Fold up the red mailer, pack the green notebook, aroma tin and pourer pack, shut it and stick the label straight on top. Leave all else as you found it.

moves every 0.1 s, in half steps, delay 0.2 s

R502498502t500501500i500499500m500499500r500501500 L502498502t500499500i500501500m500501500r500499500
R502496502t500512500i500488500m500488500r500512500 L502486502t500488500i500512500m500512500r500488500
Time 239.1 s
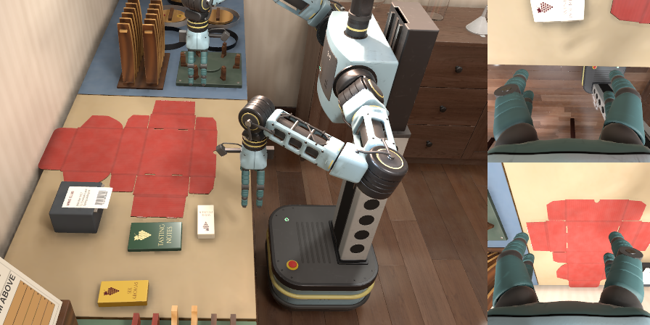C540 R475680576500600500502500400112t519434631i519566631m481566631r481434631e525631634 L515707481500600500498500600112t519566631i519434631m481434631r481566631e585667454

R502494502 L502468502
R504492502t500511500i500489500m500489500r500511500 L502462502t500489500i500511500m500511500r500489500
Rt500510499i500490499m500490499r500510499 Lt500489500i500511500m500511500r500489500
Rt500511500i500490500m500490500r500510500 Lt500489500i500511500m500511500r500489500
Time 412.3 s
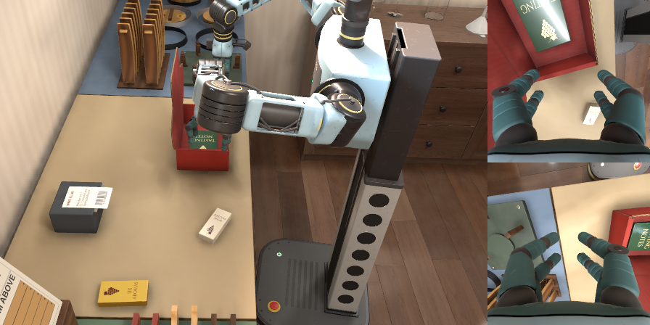C540 R493704615501600509492509401026t519479631i519521631m481521631r481479631e554635653 L487708524499600500595501468083t519550631i519450631m481451631r481550631e497629455

L467502349498546498500t500501500i500499500m500499500r500501500
L450502354498546500500t500501500r500501500
L438504357498546500500t500501500
L430504357498544500500
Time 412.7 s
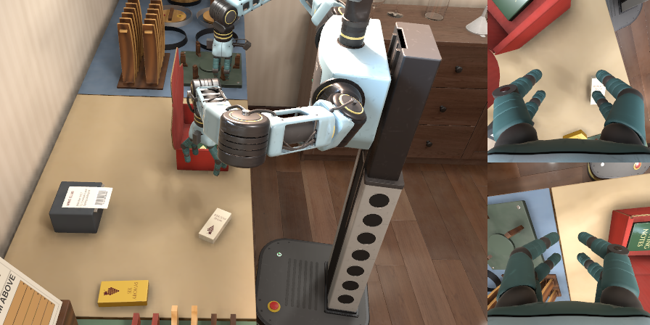C540 R493704615501600509492509401026t519479631i519521631m481521631r481479631e554635653 L484708500500600501584501446077t519547631i519453631m481454631r481547631e507631432

L428506357496544500500e556524446
L426506355496546500500e548516458
L426504355498546500500
L426504355498546500500
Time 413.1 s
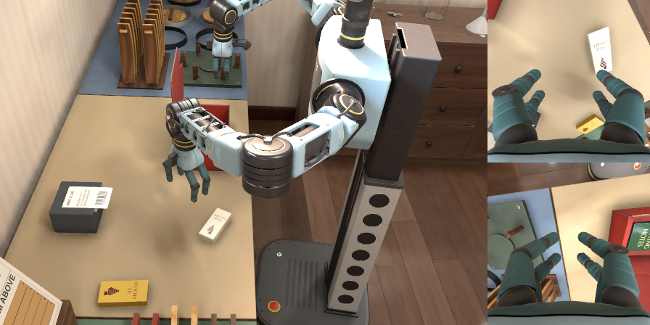C540 R493704615501600509492509401026t519479631i519521631m481521631r481479631e554635653 L473708478500600501568501427079t519548631i519452631m481453631r481548631e518636419

L428504357498546502500
L428506357498546502500
L428504357498546502500
L426504357496546502500e482500511
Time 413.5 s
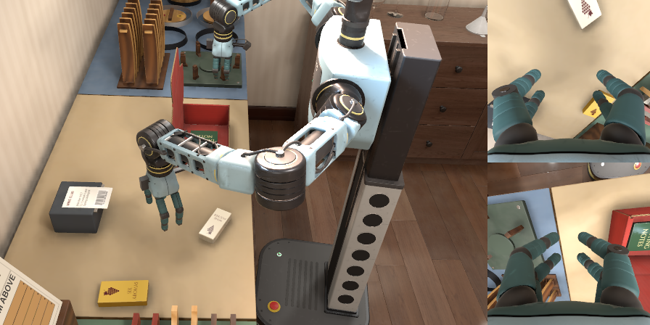C540 R493704615501600509492509401026t519479631i519521631m481521631r481479631e554635653 L461709455500600501547501412079t519548631i519452631m481453631r481548631e524639415

L426504357496546502500
L428508361496544502500
L434520373498540502500
L452554404498530502500
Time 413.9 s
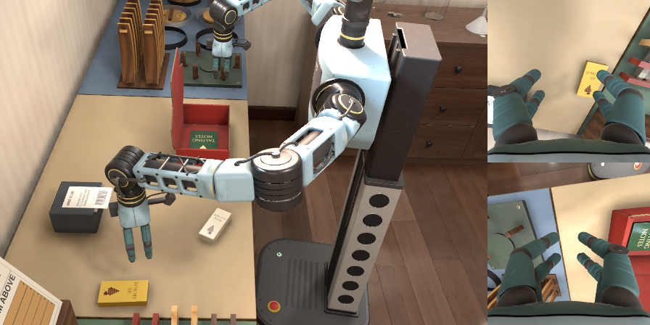C540 R493704615501600509492509401026t519479631i519521631m481521631r481479631e554635653 L449710433500600501524501403079t519548631i519452631m481453631r481548631e523640415

L471584437496520502500
L487578469
hold
hold
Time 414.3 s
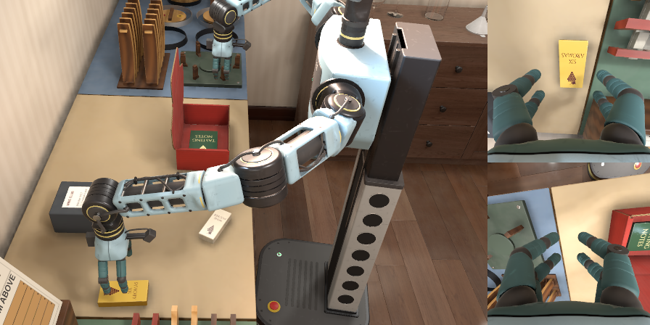C540 R493704615501600509492509401026t519479631i519521631m481521631r481479631e554635653 L441718418500600501508501400079t519548631i519452631m481453631r481548631e516643420

hold
hold
L502500500500500500500
hold
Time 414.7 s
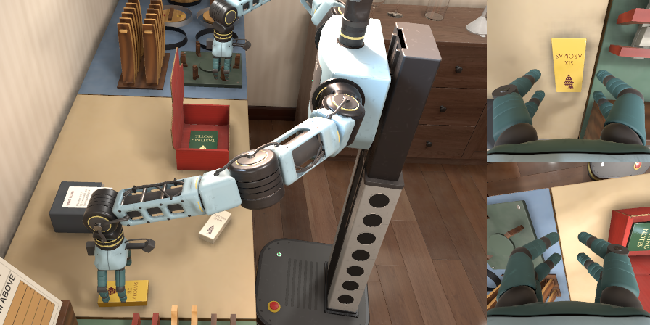C540 R493704615501600509492509401026t519479631i519521631m481521631r481479631e554635653 L441722417500600500507500400079t519548631i519452631m481453631r481548631e514646421

hold
hold
L502526500
L500552500
L500570500e479526523
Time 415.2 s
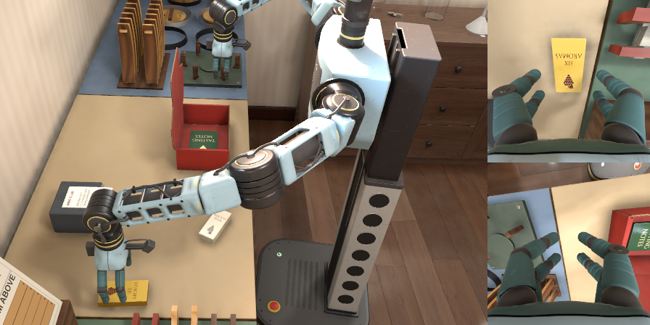C540 R493704615501600509492509401026t519479631i519521631m481521631r481479631e554635653 L440723417500600500506500400079t519548631i519452631m481453631r481548631e514646422

L500568502
L502548500
hold
hold
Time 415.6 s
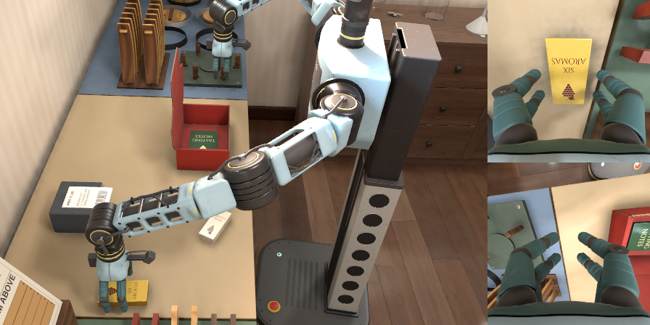C540 R493704615501600509492509401026t519479631i519521631m481521631r481479631e554635653 L440734417500600500506500400079t519548631i519452631m481453631r481548631e511650425

Lt500494500i500505500m500505500r500495500
Lt500488500i500511500m500511500r500489500
Lt500488500i500511500r500489500
Lt500488500i500511500m500511500r500489500
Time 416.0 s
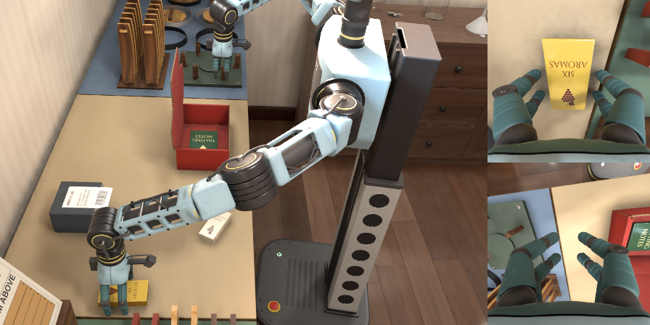C540 R493704615501600509492509401026t519479631i519521631m481521631r481479631e554635653 L440735417500600500507500400071t519543631i519455631m481456631r481545631e511651425

Lt500495500i500505500m500504500r500491500
Lt500499500i500505500m500505500r500495500
Li500501500m500500499r500499500
Lt500496499i500506499m500506499r500495499
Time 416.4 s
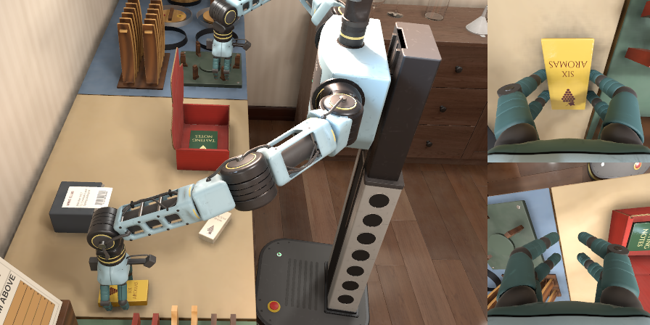C540 R493704615501600509492509401026t519479631i519521631m481521631r481479631e554635653 L440735417500600500506500400055t519535631i519463631m481463632r481535631e511651425

Lt500492499i500511498m500511498r500490498
Lt500489499i500515498m500515498r500486498
Lt500490499
Li500514498r500487498
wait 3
L504498502
L504496504
hold
hold
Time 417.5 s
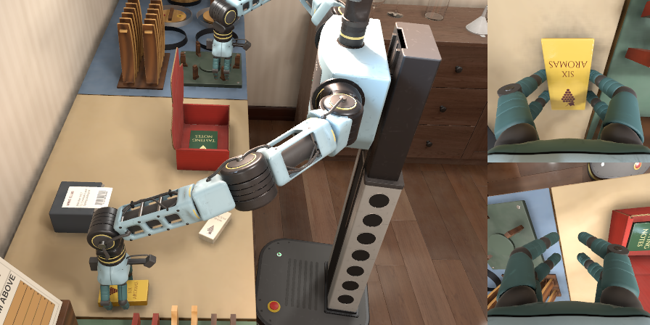C540 R493704615501600509492509401026t519479631i519521631m481521631r481479631e554635653 L440735417500600500506500400053t519533631i519464631m481465631r481534631e511651425

hold
L502474502
L502446502
L504412502
L504388504
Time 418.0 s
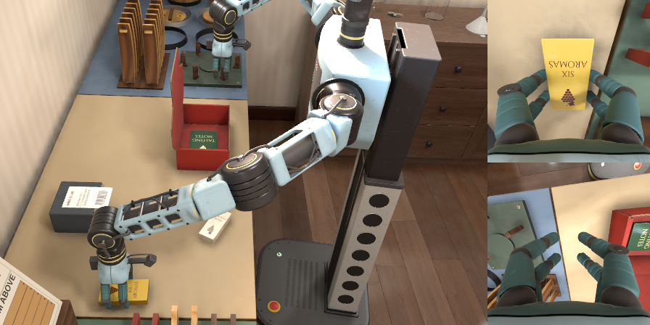C540 R493704615501600509492509401026t519479631i519521631m481521631r481479631e554635653 L440735417500600500506500400053t519533631i519464631m481465631r481534631e511650425

L511376514
L519382533e531456477
L539410566e539462472
L556442598e539474472
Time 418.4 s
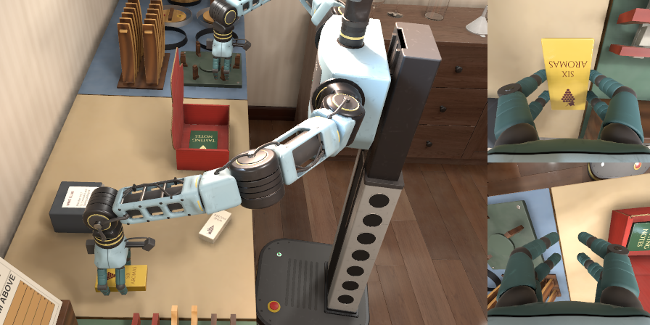C540 R493704615501600509492509401026t519479631i519521631m481521631r481479631e554635653 L441717418499600500507500400053t519533631i519464631m481465631r481534631e517642420

L571470623500502498500e537486474
L580488637e529492481
L582496645e521494487
L582498647502502500500e508494496
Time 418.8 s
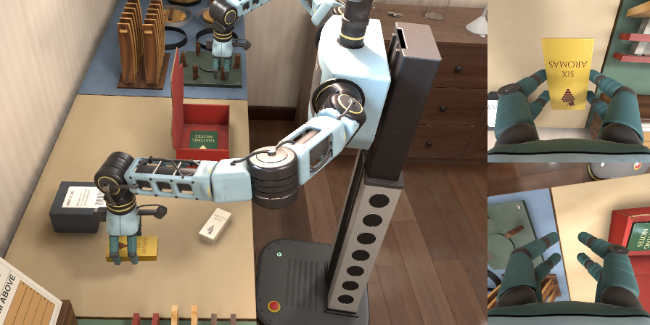C540 R493704615501600509492509401026t519479631i519521631m481521631r481479631e554635653 L447708430499600499506499400053t519533631i519464631m481465631r481534631e522639416

L584498648e496492504
L584498648
L584500648502502498500
L584500648
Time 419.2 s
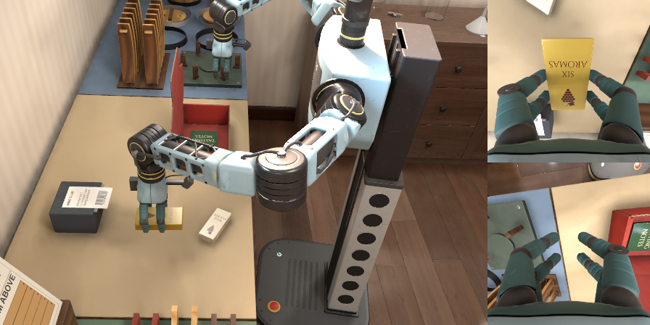C540 R493704615501600509492509401026t519479631i519521631m481521631r481479631e554635653 L461707456499600499505499400053t519533631i519464631m481465631r481534631e524638415

L586500648e450478542
L586500646504502498500e440474559
L584500646504504498500e435472569
L580500647e430472583
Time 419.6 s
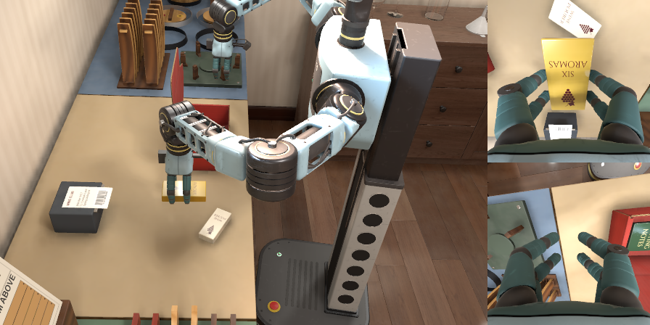C540 R493704615501600509492509401026t519479631i519521631m481521631r481479631e554635653 L474707480499600498505499400053t519533631i519464631m481465631r481534631e517635421

L569500649e424474603
L553500652502502498500
L529500657
L507502660502502498500
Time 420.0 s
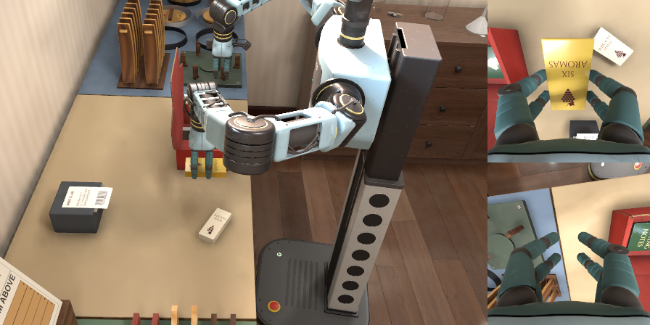C540 R493704615501600509492509401026t519479631i519521631m481521631r481479631e554635653 L485707503499600499503499400053t519533631i519464631m481465631r481534631e505630436

L491500665e447506654
L481500665e461512658
L477500667504502500500e475518659
L473500667e489526659
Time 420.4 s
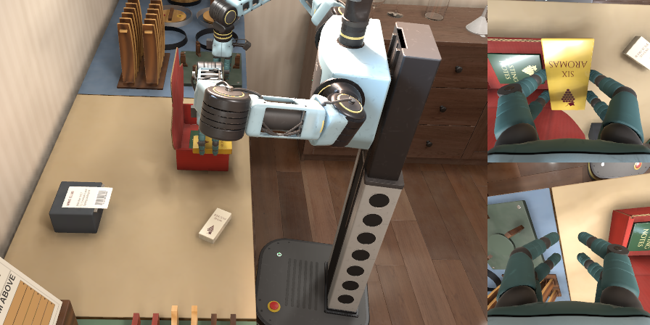C540 R493704615501600509492509401026t519479631i519521631m481521631r481479631e554635653 L485707528500600498503498400053t519533631i519464631m481465631r481534631e495630460

L473500665e503532664
L475500657504502502500e517536655
L483498615
hold
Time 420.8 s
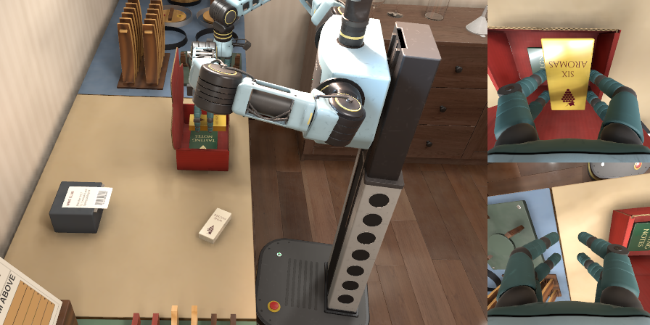C540 R493704615501600509492509401026t519479631i519521631m481521631r481479631e554635653 L480707555500600498502498400053t519533631i519464631m481465631r481534631e494634485

hold
L502500506
L502500500502500500500
hold
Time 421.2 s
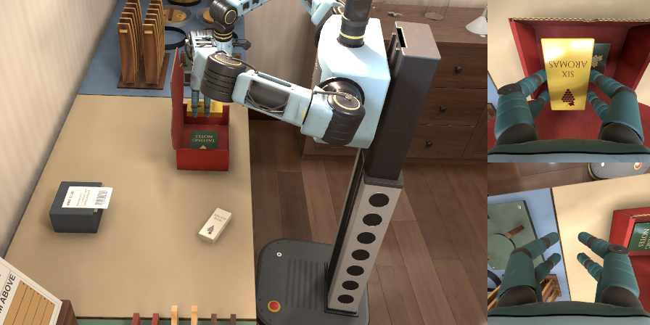C540 R493704615501600509492509401026t519479631i519521631m481521631r481479631e554635653 L478707566500600499501499400053t519533631i519464631m481465631r481534631e496636493

hold
hold
hold
hold
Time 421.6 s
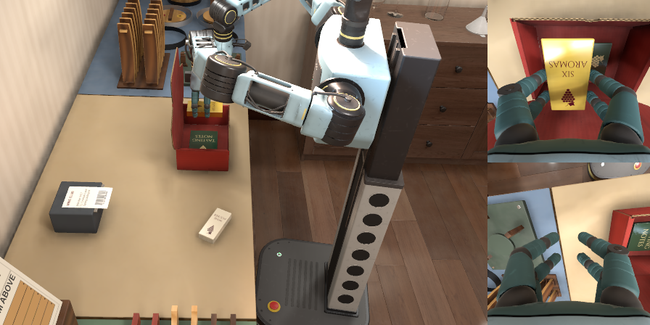C540 R493704615501600509492509401026t519479631i519521631m481521631r481479631e554635653 L478707566500600500501500400053t519533631i519464631m481465631r481534631e496637493

L502498494
hold
hold
hold
L496530496
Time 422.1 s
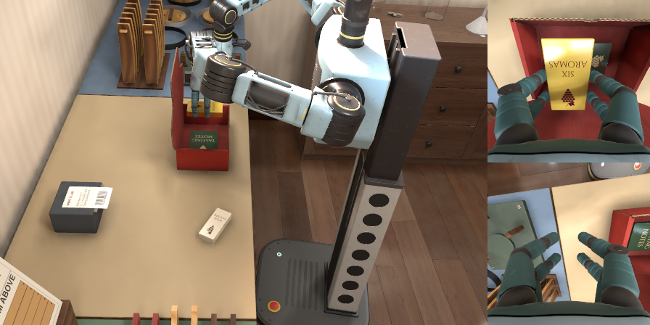C540 R493704615501600509492509401026t519479631i519521631m481521631r481479631e554635653 L478707566500600500501500400053t519533631i519464631m481465631r481534631e496636493

L492560496
L492584496
L494590498e503546516
L498586498
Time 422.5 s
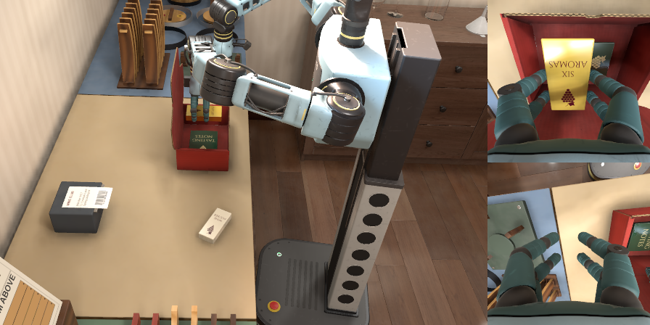C540 R493704615501600509492509401026t519479631i519521631m481521631r481479631e554635653 L477713566500600500501500400053t519533631i519464631m481465631r481534631e496639493

L502576498
L502560498
L504546496t500493499i500511499m500510499r500490499
L502528498t500498500i500504500m500503500r500497500
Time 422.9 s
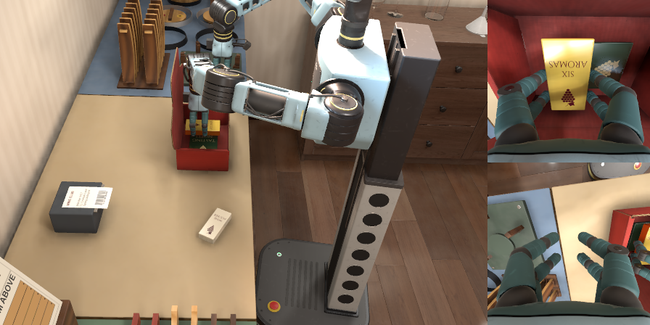C540 R493704615501600509492509401026t519479631i519521631m481521631r481479631e554636653 L476728566500600500501500400053t519533631i519464631m481465631r481534631e496647496

L502512498t500501500i500499500m500499500r500501500
Lt500503500i500497500m500497500r500503500
Lt500505500i500495500m500495500r500505500
Lt500507500i500494500m500494500r500507500
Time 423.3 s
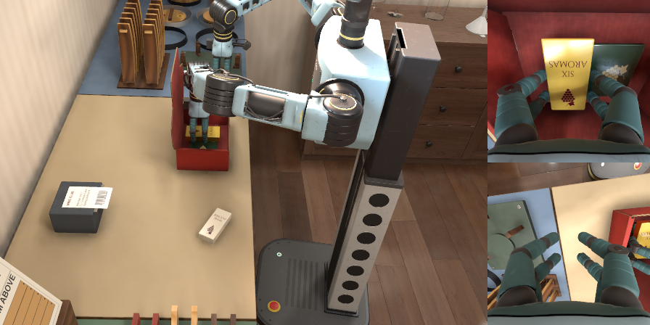C540 R493704615501600509492509401026t519479631i519521631m481521631r481479631e554636653 L476731566500600500501500400055t519535631i519463631m481463631r481535631e496650496

Lt500505500i500497500m500497500r500505500
hold
Li500501500
hold
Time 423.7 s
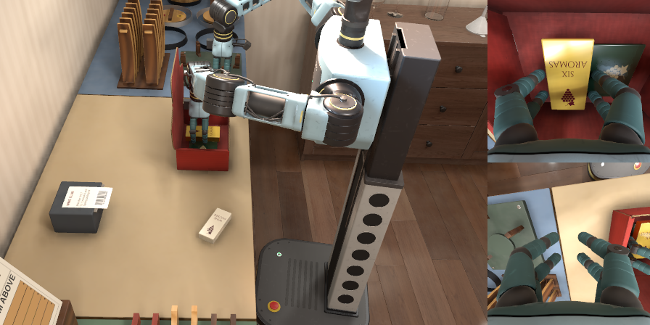C540 R493704615501600509492509401026t519479631i519521631m481521631r481479631e554636653 L477731566500600500501500400066t519541631i519459631m481459631r481541631e496650496

hold
L512450497
L524402495i500499500e493444482
L531376479500494500500e490424460
L532382457500488500500e490422446
L531412423500476500500e488432418
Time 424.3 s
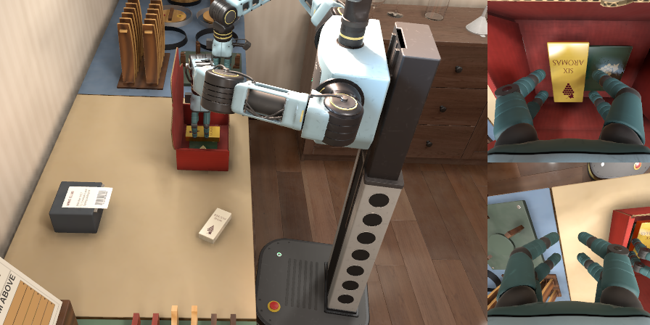C540 R493704615501600509492509401026t519479631i519521631m481521631r481479631e554636653 L478723566500600500502500400066t519541631i519459631m481459631r481541631e496646495

L527442389500464500500e489444392
L526466361498454498500e494456370
L523482345498448498500e504462358
L523490337498446498500e516470353
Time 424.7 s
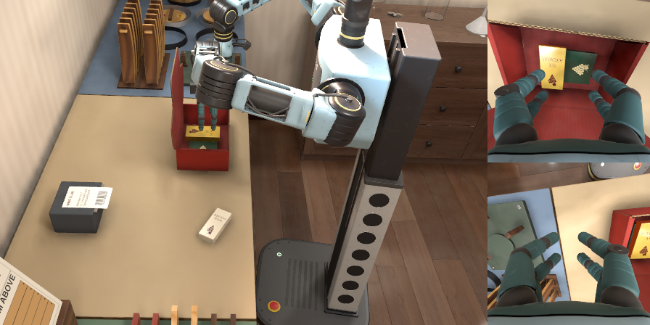C540 R493704615501600509492509401026t519479631i519521631m481521631r481479631e554635653 L483709553499600501515501401067t519541631i519458631m481459631r481541631e494634483

L525494335498444498500e530474351
L525498335500444498500e543484348
L525500335500444498500
L523504333500444498500
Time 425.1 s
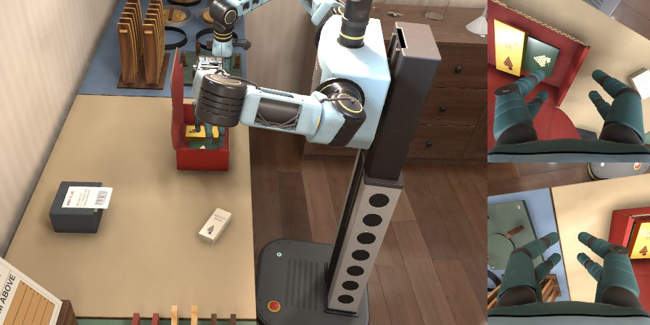C540 R493704615501600509492509401026t519479631i519521631m481521631r481479631e554635653 L486708528499600500543501410067t519541631i519458631m481459631r481541631e496628459

L523506333498444496500
L521506335498444496500
L521508337498446498500
L521514341498446498500
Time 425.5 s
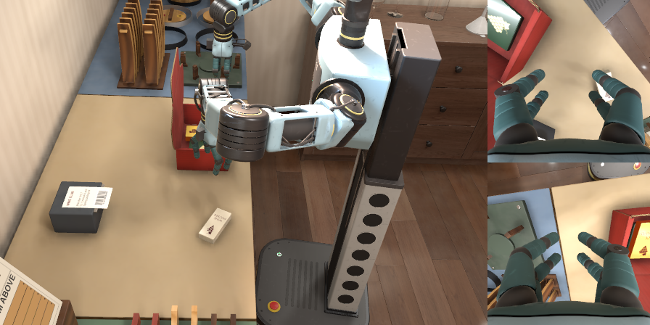C540 R493704615501600509492509401026t519479631i519521631m481521631r481479631e554635653 L489708502499600501568501427067t519541631i519458631m481459631r481541631e507629434

L520526353498450498500e630582396
L517560387498462498500
L511588425496474500500
L508580460
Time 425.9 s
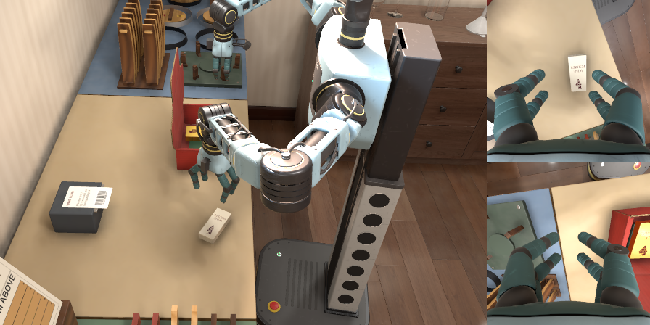C540 R493704615501600509492509401026t519479631i519521631m481521631r481479631e554635653 L492712476500600502587501451067t519541631i519458631m481459631r481541631e531642411

hold
L504520494
hold
L502500498500500500500
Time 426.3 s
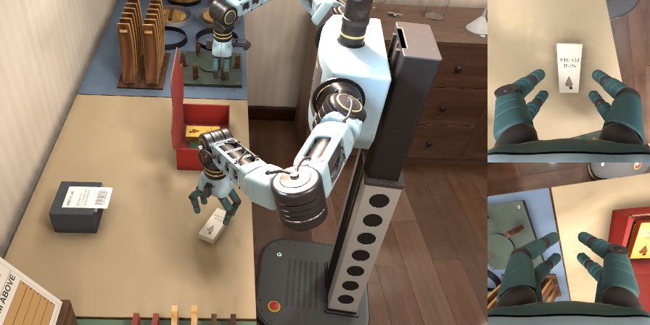C540 R493704615501600509492509401026t519479631i519521631m481521631r481479631e554635653 L493722471500600500590500456067t519541631i519458631m481459631r481541631e533645409

L502500500
L502514502
L502542506
L502562506
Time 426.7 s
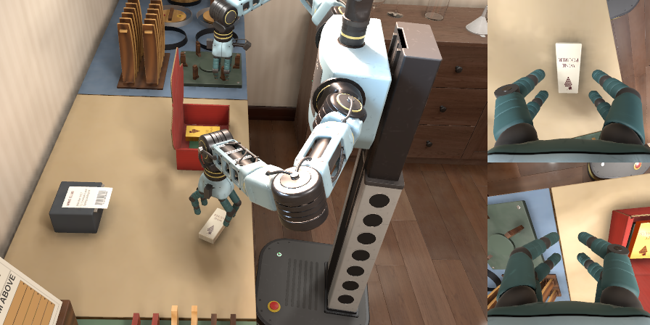C540 R493704615501600509492509401026t519479631i519521631m481521631r481479631e554635653 L493723471500600500590500456067t519541631i519458631m481459631r481541631e533646409

Re498500498 L502570504e477522513
L502558502e482520509
Le492516504
hold
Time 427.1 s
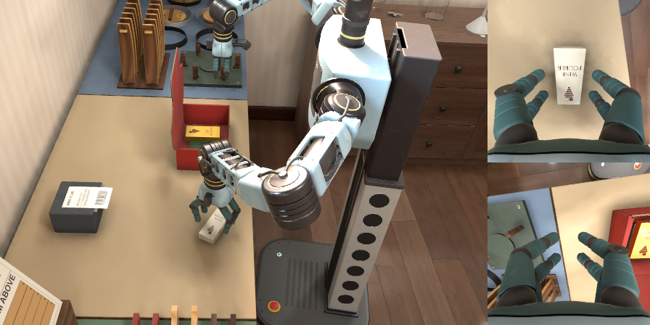C540 R493704615501600509492509401026t519479631i519521631m481521631r481479631e554635653 L493732471500600500590500456067t519541631i519458631m481459631r481541631e530647411

L504504500
Lt500488500i500511500m500512500r500488500
hold
Lt500488500i500511500m500512500r500488500
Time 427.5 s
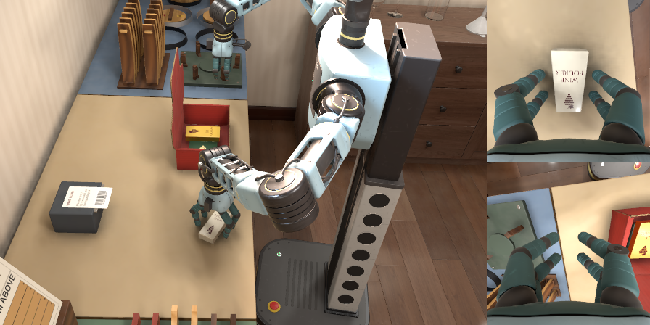C540 R493704615501600509492509401026t519479631i519521631m481521631r481479631e554635653 L493735471500600500590500456066t519541631i519458631m481459631r481541631e529649411

Lt500495500i500511500m500510500
Lt500495500i500505500m500505500r500495500
Lt500499500i500502500m500500499r500498500
Lt500496499i500504499m500504499r500494499
